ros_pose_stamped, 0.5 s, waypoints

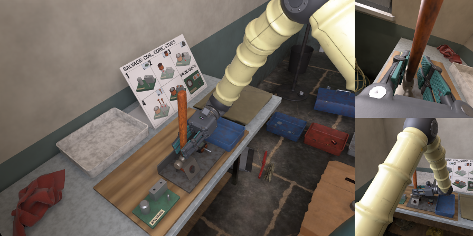R 637 99 134, -42 87 -25, 90 44 0, 29. Camera 100 297 718, 74 -26 -62, -39 -92 -8
pose: {position: {x: 0.6370, y: 0.0989, z: 0.1342}, orientation: {x: -0.421, y: -0.668, z: -0.325, w: 0.521}}
gripper: {position: 0.0289}

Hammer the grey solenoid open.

pose: {position: {x: 0.6352, y: 0.0987, z: 0.1290}, orientation: {x: -0.423, y: -0.671, z: -0.322, w: 0.517}}
gripper: {position: 0.0288}
